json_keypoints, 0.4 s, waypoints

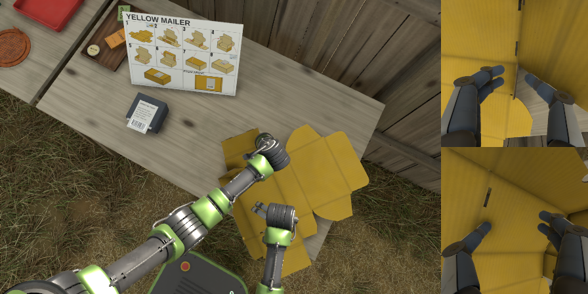R 492 -66 888, 9 38 -92, 14 91 39, 79, tips 0 -48 145, 12 48 147, -12 47 147. L 677 27 925, 1 -17 -99, 65 75 -12, 34, tips 0 26 146, 12 -25 146, -12 -25 147. Base. Camera 325 33 2179, 23 12 -96, 48 -88 0
{"right": {"points": [480.9, -111.6, 998.8, 484.8, -111.5, 869.0, 499.1, -21.2, 907.4], "thumb": [0.0, -48.5, 145.5], "index": [11.5, 48.2, 146.8], "middle": [-11.5, 47.4, 146.8]}, "left": {"points": [675.6, 47.2, 1043.1, 694.7, 46.8, 921.6, 659.6, 6.5, 928.1], "thumb": [0.0, 26.1, 145.6], "index": [11.5, -24.7, 146.4], "middle": [-11.5, -24.9, 146.9]}, "base": [0.0, 0.0, 0.000]}

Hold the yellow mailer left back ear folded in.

{"right": {"points": [479.8, -111.2, 995.1, 482.4, -113.1, 864.4, 497.7, -18.7, 904.5], "thumb": [0.0, -53.3, 145.5], "middle": [-11.5, 47.7, 146.8]}, "left": {"points": [674.9, 44.3, 1027.8, 694.7, 43.9, 906.4, 659.3, 3.3, 912.9], "thumb": [0.0, 26.8, 145.5], "index": [11.5, -24.8, 146.3], "middle": [-11.5, -24.8, 146.8]}, "base": [-0.3, -0.3, 0.000]}
